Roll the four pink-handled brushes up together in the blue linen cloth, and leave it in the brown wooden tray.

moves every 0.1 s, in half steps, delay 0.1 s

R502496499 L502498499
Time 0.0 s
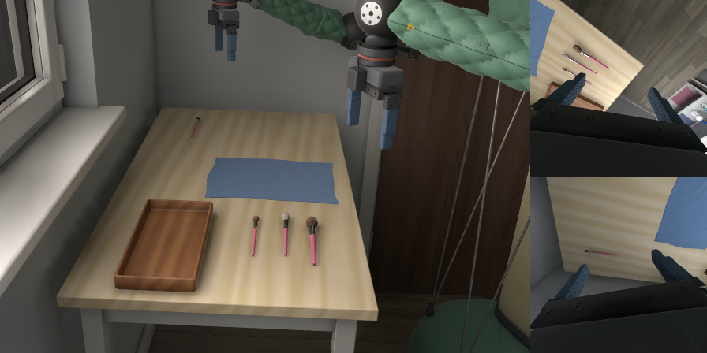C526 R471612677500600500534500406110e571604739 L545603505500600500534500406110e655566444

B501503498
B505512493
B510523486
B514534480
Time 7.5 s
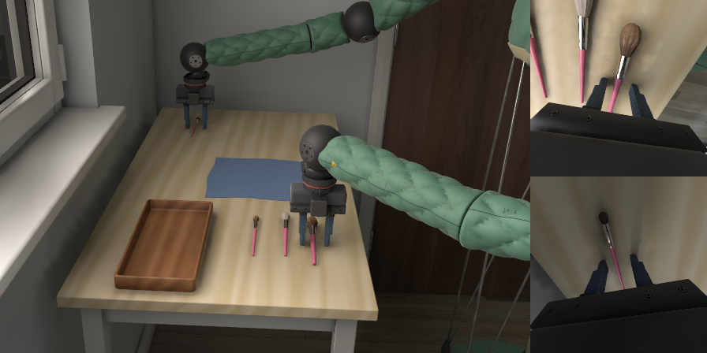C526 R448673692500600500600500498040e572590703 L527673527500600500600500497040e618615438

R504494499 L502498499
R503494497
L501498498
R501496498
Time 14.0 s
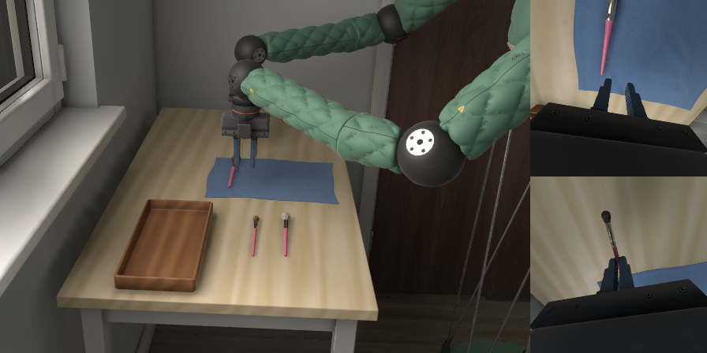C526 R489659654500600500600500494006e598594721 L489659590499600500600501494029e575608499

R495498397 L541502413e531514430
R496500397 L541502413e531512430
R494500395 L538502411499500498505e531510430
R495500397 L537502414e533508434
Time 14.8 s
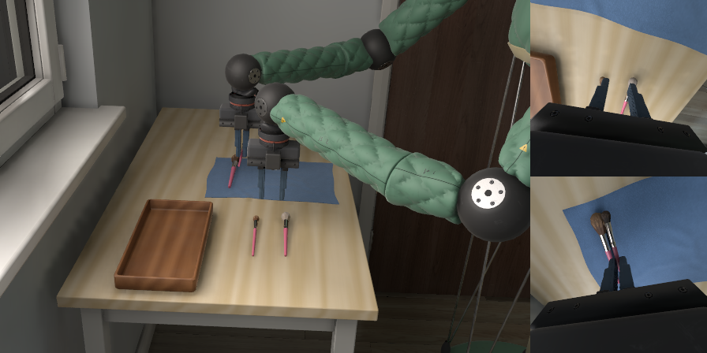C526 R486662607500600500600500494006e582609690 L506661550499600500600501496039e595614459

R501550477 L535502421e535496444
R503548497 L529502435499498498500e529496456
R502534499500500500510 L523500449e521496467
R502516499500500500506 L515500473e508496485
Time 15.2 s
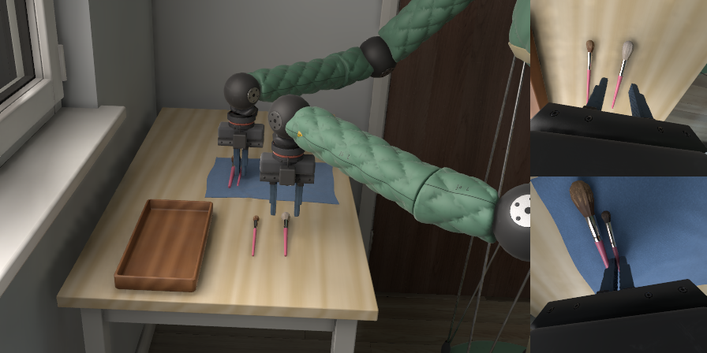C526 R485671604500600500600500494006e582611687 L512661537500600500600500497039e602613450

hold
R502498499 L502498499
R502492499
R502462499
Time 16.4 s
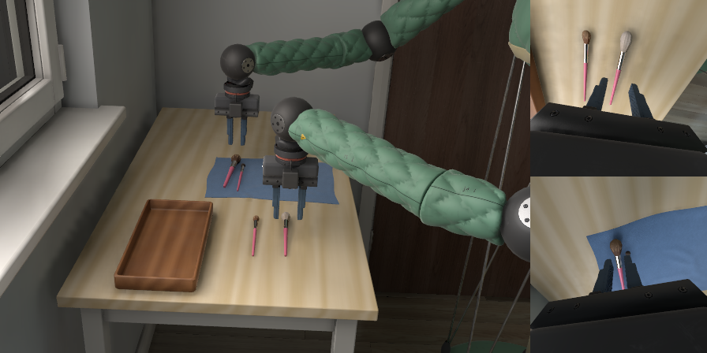C526 R481658628500600499600500494024e584603701 L513662535500600500600500497039e604613447

R488498600
R488496600
R487496596500500500505
R485496596
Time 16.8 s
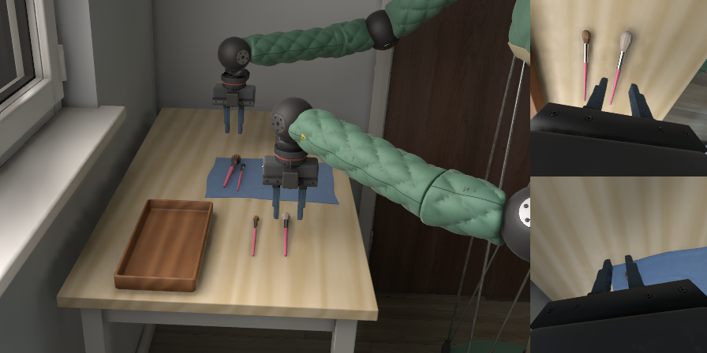C526 R478658653500600499600500494029e589595714 L513662535500600500600500497039e604613447

R488498587
R491498574
R494496556
R498496530
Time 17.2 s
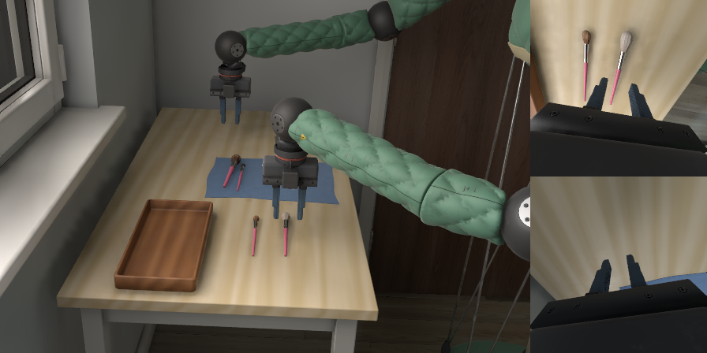C526 R475658670500600499600500494029e592591719 L513662535500600500600500497039e604613447

hold
hold
hold
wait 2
L502498501
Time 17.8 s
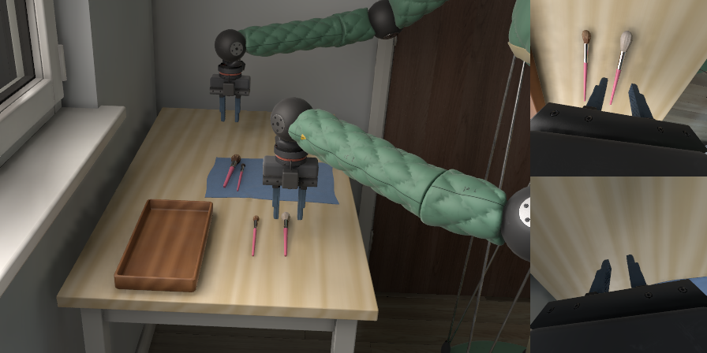C526 R475658671500600499600500494029e592590720 L513662535500600500600500497039e604613447

hold
L502498499
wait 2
L501524498
L501550498
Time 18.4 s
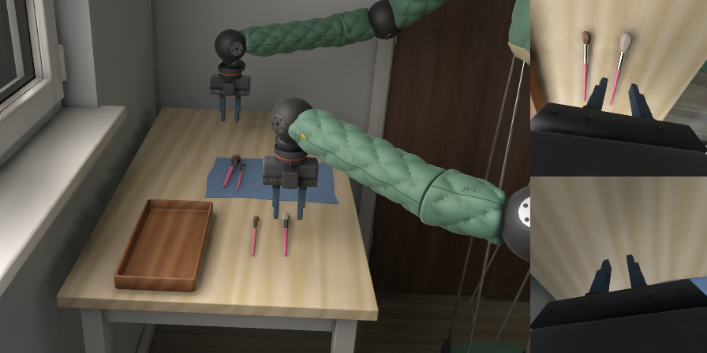C526 R475658671500600499600500494029e592590720 L513662535500600500600500497039e604613447

L502552499
L500536500
L502518499
hold
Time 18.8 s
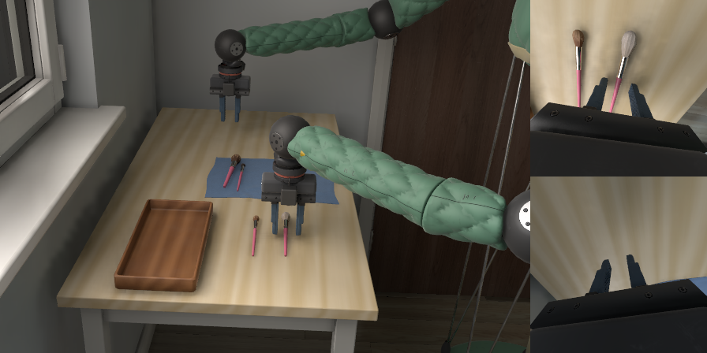C526 R475658671500600499600500494029e592590720 L513672535500600500600500497039e606615449

hold
L501498498500500500461
L501498498
hold
hold
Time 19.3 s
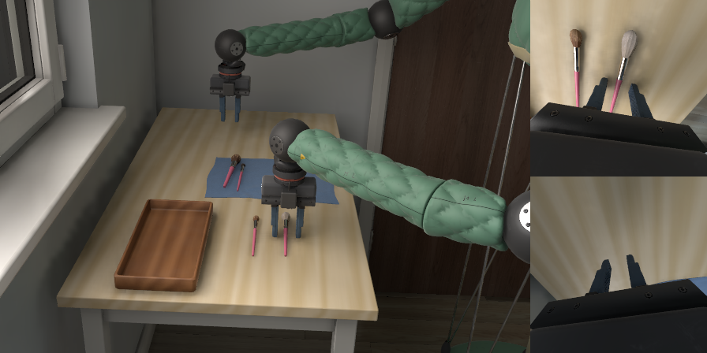C526 R475658671500600499600500494029e592590720 L513673535500600500600500497024e606616449

hold
hold
hold
hold
L501462504e482490501
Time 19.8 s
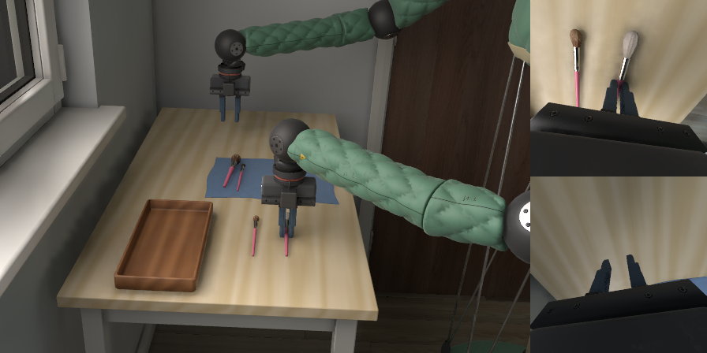C526 R475658671500600499600500494029e592590720 L513673535500600500600500497007e606616449

L498432515e472486504
L490434543e459490531
L482454572500500500500e449498561
L477476590e446502579
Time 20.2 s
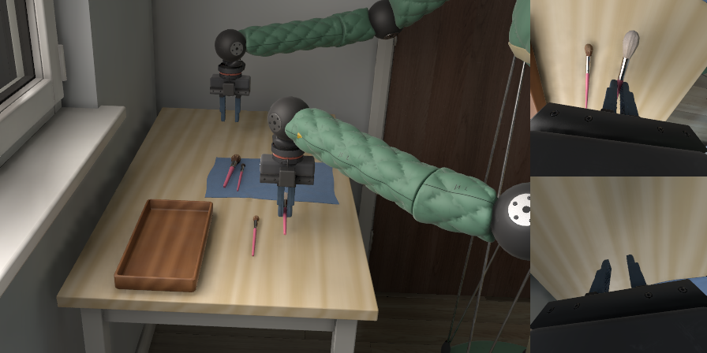C526 R475658671500600500600500494029e592590720 L510661544500600500600500497007e599614454

L475490597e447504587
L475496597501502502500e451502590
L475496597e452498591
L474496595e453494593
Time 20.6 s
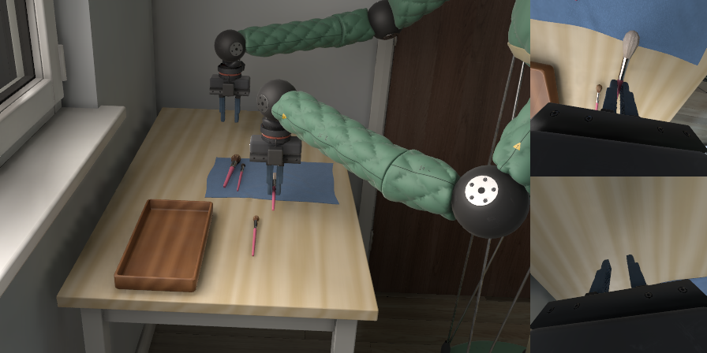C526 R475659671500600499600500494029e592590720 L505660563500600500600500496007e592614467

L476496595500502500500e455490595
L478496594e458488596
L475496597e458484598
L476498595e462482597
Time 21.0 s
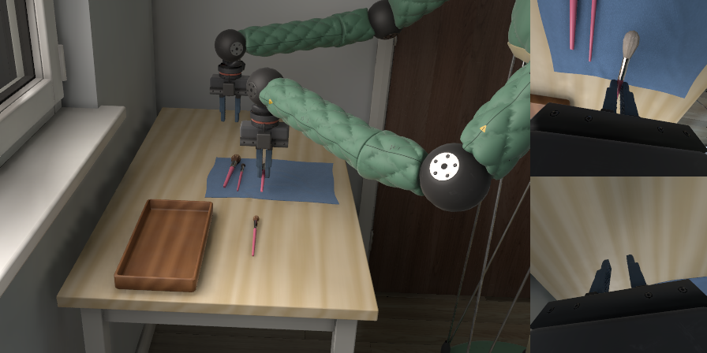C526 R475658671500600499600500494029e592590720 L498660587501600499600499495007e581612491

L476496595501502502500e464476598
L477502590e469474599
L479512583e475476597
L488532550e487486569
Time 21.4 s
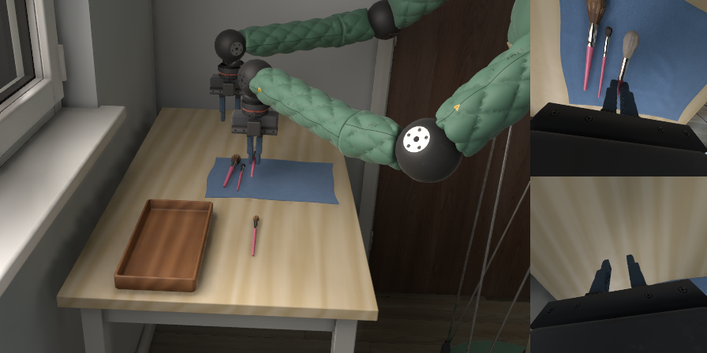C526 R475658671500600499600500494029e592590720 L493662605500600499600500494007e576609506

L496546520
L502544499
L503532495502500501510
L503516497502500499507
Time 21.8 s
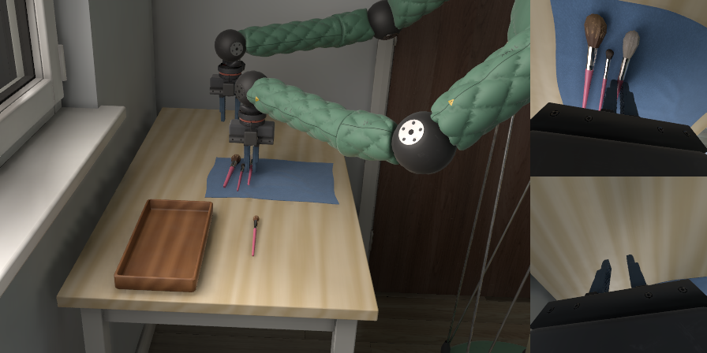C526 R475658671500600500600500494029e592590720 L492672610500600500600500494007e576609514

L502502499500500500500
hold
hold
hold
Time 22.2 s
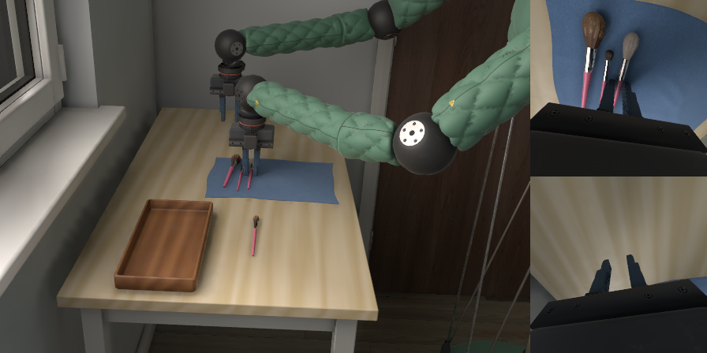C526 R475658671500600499600500494029e592590720 L492672610500600500600500494014e576609515

hold
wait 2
L504462499
L505430494500500500505
L504428470e482484476
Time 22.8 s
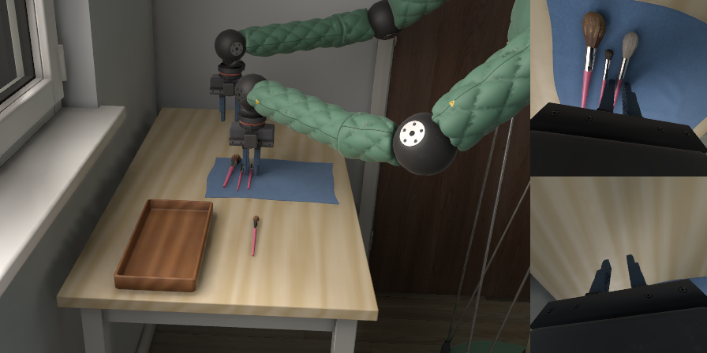C526 R475658671500600499600500494029e592590720 L492670610500600500600500494014e576609514

L504446443500500500508e489490455
L505470419e501500441
L507492404500498500503e510506435
L507502398e515508431
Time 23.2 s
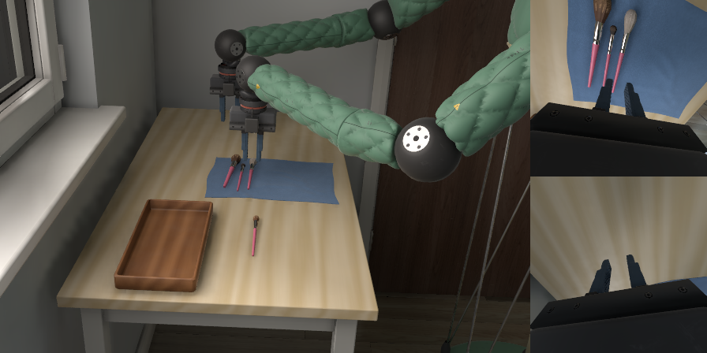C526 R475658671500600499600500494029e592590720 L493658600499600500600501494022e576609503

L508502402500498500504e516504435
L508504400e518504434
L508504400499500498503e518502434
L508504402499500498500e519500438
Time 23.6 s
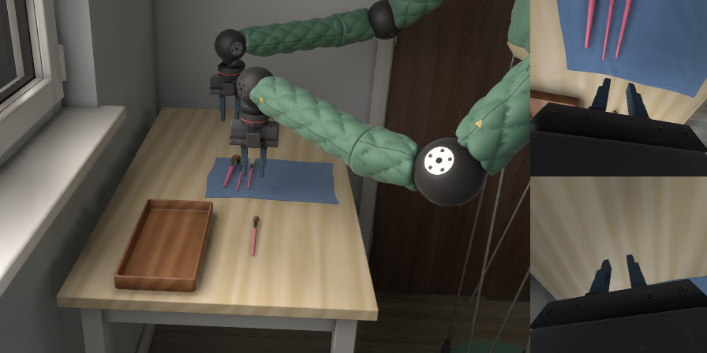C526 R475658671500600499600500494029e592590720 L494659577499600500600501496029e581611485

L507502398500498500503e520496435
L507502398e522494435
L508504402500500500503e522494441
L509504403e521494444
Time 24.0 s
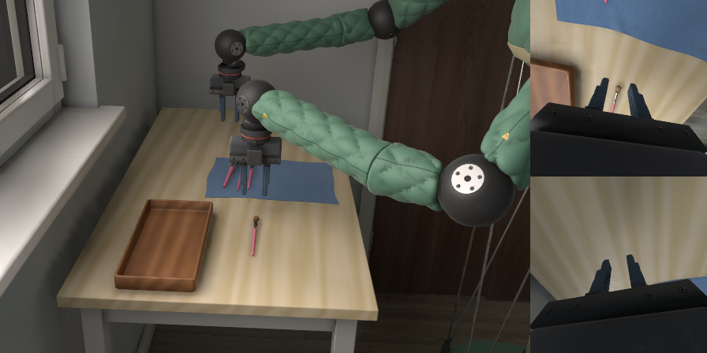C526 R475658671500600499600500494029e592590720 L495660556500600500600500496035e587611468

L506502408500498500500e520492448
L504500424e515492460
L504500443e509492474
L504500470
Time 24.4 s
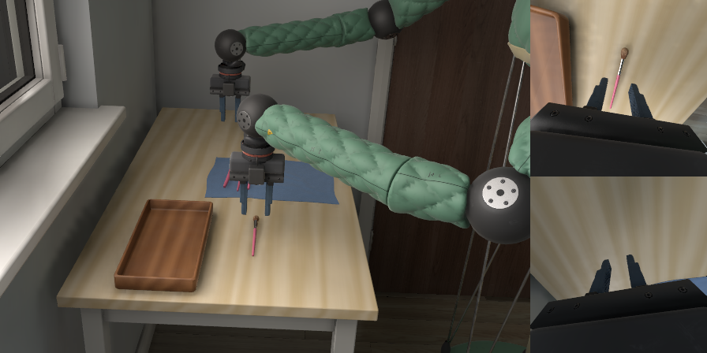C526 R475658671500600499600500494029e592590720 L496662536500600500600500497038e593610454

L503498491500500500503
hold
hold
hold
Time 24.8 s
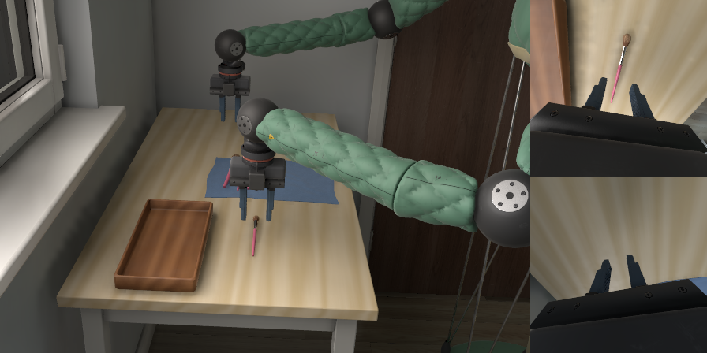C526 R475658671500600499600500494029e592590720 L496662533500600500600500497041e595609452

hold
L501524498
L501550498
L502550499
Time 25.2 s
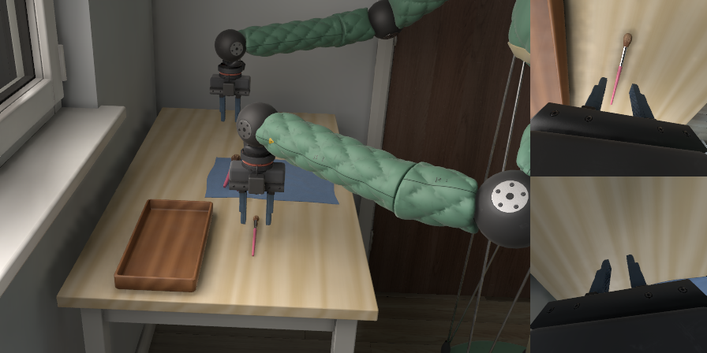C526 R475658671500600499600500494029e592590720 L496668532500600500600500497041e596611453

L502536499
L502516499
L502504499
hold
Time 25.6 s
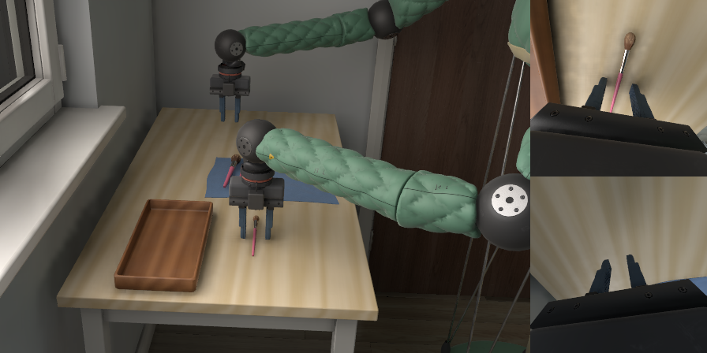C526 R475658671500600499600500494029e592590720 L496673533500600500600500497041e597612455

L504498499500500500460
hold
hold
hold
hold
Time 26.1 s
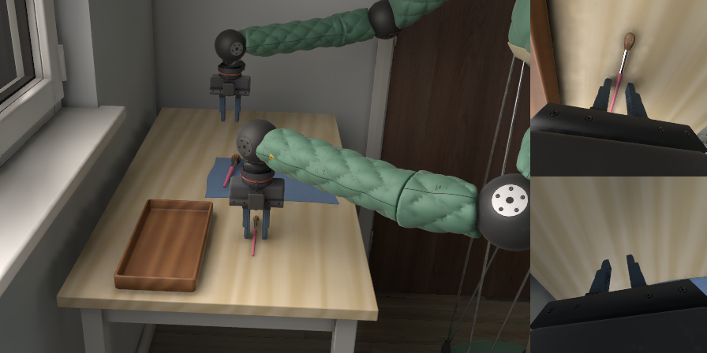C526 R475658671500600499600500494029e592590720 L496673533500600500600500497016e597612455

hold
hold
hold
L502460506e480488504
L501428518e473482506
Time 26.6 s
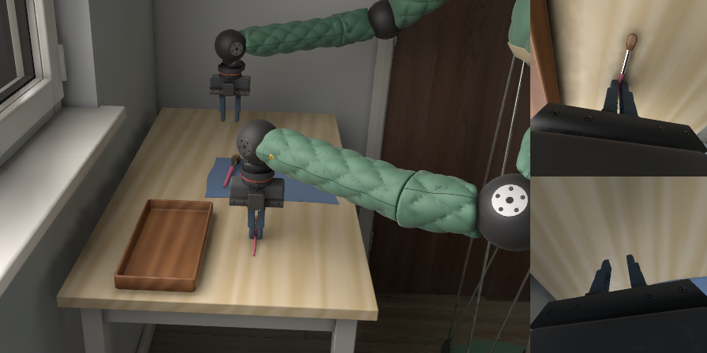C526 R475658671500600499600500494029e592590720 L496672533500600500600500497006e597612455

L502432548e465488529
L503458580e461500558
L503478601500502500500e460506577
L504490603e462506582
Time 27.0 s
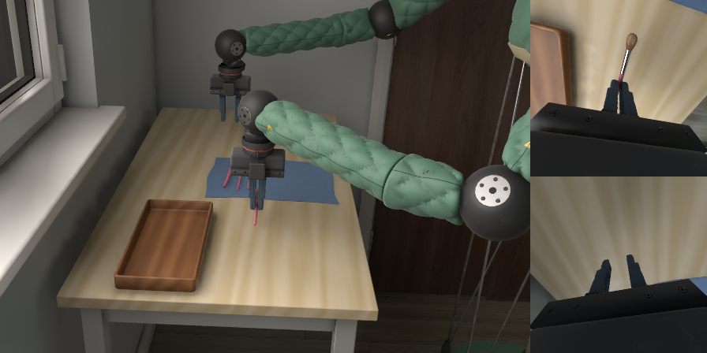C526 R475658671500600499600500494029e592590720 L496660549500600500600500496006e590611463

L504496605500502500500e465504586
L504496605e465502587
L504496603e468500589
L503496601501502502500e470498590
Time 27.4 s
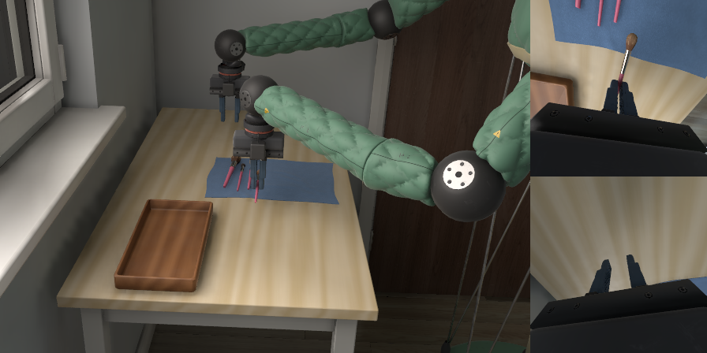C526 R475658671500600499600500494029e592590720 L497660569500600500600500496006e585612475

L504496603e471496592
L504498603e473494593
L503502601502502499500e476490595
L503508593e479488592
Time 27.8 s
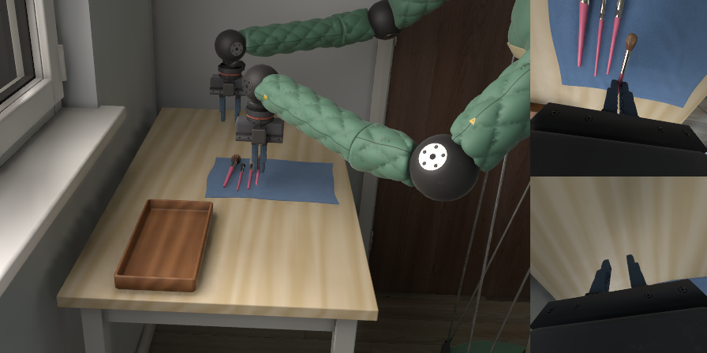C526 R475658671500600499600500494029e592590720 L497661595500600500600500494006e579611498

L505530559e491496567
L505550524e502504541
L503548503e503504524
L501532498501500502510
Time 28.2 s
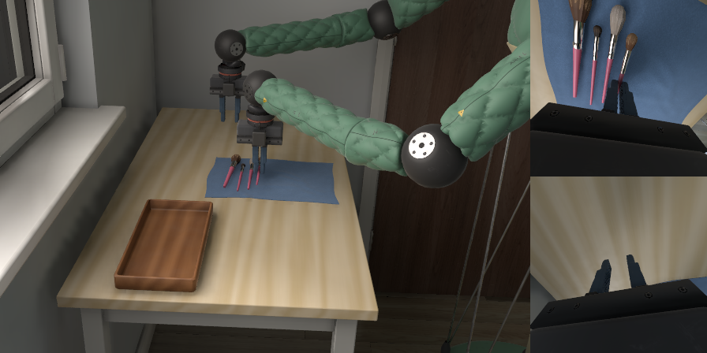C526 R475658671500600499600500494029e592590720 L497669604500600500600500494006e579612506

L501516498500500500507
hold
hold
hold
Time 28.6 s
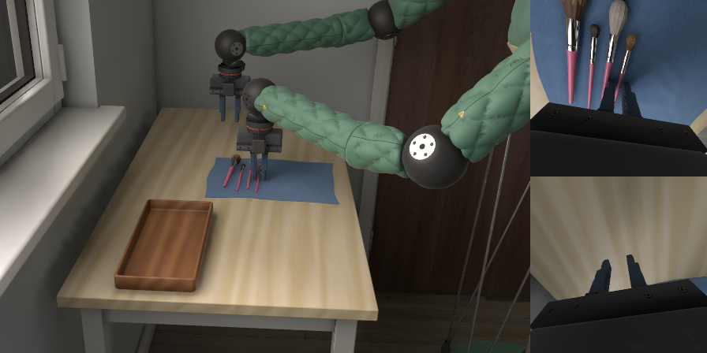C526 R475658671500600499600500494029e592590720 L497672604500600500600500494013e580613507

hold
hold
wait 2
R497498470 L503460497
R490502438 L499428496501500502507
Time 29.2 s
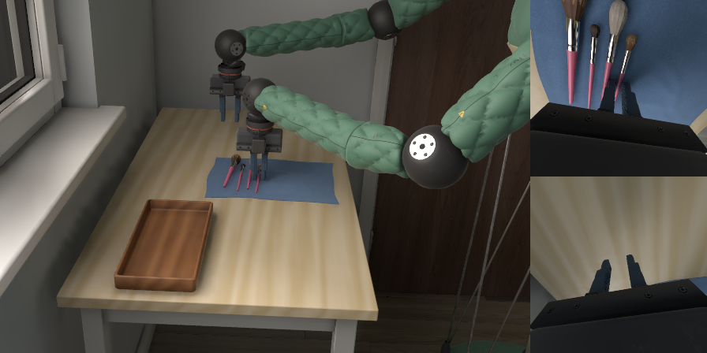C526 R475658670500600500600500494029e591591719 L497672604501600500600499494013e579612506

R489504420 L474428483
R486502417 L448452465500500500511e459462504
R486504417 L426478455e457456509
R486504417 L417500452500500500504e459458516
